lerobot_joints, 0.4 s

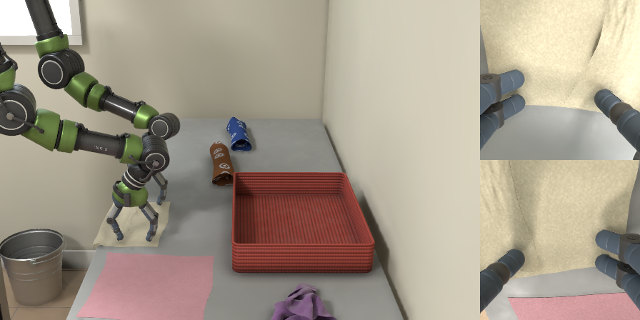R joints -16 7 65 11 -108 16, 406 -112 823, 4 0 -100, 100 -1 4, 60, tips 0 -39 146, 12 38 147, -12 38 147. L joints -17 8 63 10 -108 16, 407 105 823, 4 0 -100, -100 1 -4, 59, tips 0 39 146, 12 -38 147, -12 -37 147. Torso joints 815. Base. Camera 677 -1503 1587, 0 93 -37, 100 0 0
{"right_j1.pos": -15.5, "right_j2.pos": 7.5, "right_j3.pos": 64.8, "right_j4.pos": 10.5, "right_j5.pos": -108.3, "right_j6.pos": 16.1, "right_grip.pos": 48, "right_thumb_x.pos": 0.0, "right_thumb_y.pos": -39.3, "right_thumb_z.pos": 145.9, "right_index_x.pos": 11.5, "right_index_y.pos": 37.9, "right_index_z.pos": 146.5, "right_middle_x.pos": -11.5, "right_middle_y.pos": 37.8, "right_middle_z.pos": 146.8, "left_j1.pos": -16.9, "left_j2.pos": 8.4, "left_j3.pos": 63.4, "left_j4.pos": 10.2, "left_j5.pos": -108.3, "left_j6.pos": 16.3, "left_grip.pos": 47, "left_thumb_x.pos": 0.0, "left_thumb_y.pos": 38.6, "left_thumb_z.pos": 145.7, "left_index_x.pos": 11.5, "left_index_y.pos": -38.0, "left_index_z.pos": 146.8, "left_middle_x.pos": -11.5, "left_middle_y.pos": -37.4, "left_middle_z.pos": 146.6, "t1.pos": 815.3, "forward.pos": 0.0, "left.pos": 0.0, "turn_left.pos": 0.0}

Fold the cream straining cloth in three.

{"right_j1.pos": -16.2, "right_j2.pos": 3.9, "right_j3.pos": 71.9, "right_j4.pos": 10.9, "right_j5.pos": -111.0, "right_j6.pos": 17.4, "right_grip.pos": 49, "right_thumb_x.pos": 0.0, "right_thumb_y.pos": -39.6, "right_thumb_z.pos": 145.9, "right_index_x.pos": 11.5, "right_index_y.pos": 38.2, "right_index_z.pos": 146.6, "right_middle_x.pos": -11.5, "right_middle_y.pos": 38.5, "right_middle_z.pos": 146.8, "left_j1.pos": -17.6, "left_j2.pos": 4.7, "left_j3.pos": 70.8, "left_j4.pos": 10.6, "left_j5.pos": -111.1, "left_j6.pos": 17.6, "left_grip.pos": 48, "left_thumb_x.pos": 0.0, "left_thumb_y.pos": 38.9, "left_thumb_z.pos": 145.7, "left_index_x.pos": 11.5, "left_index_y.pos": -38.4, "left_index_z.pos": 146.8, "left_middle_x.pos": -11.5, "left_middle_y.pos": -38.5, "left_middle_z.pos": 146.7, "t1.pos": 815.3, "forward.pos": -0.1, "left.pos": -0.1, "turn_left.pos": 0.0}
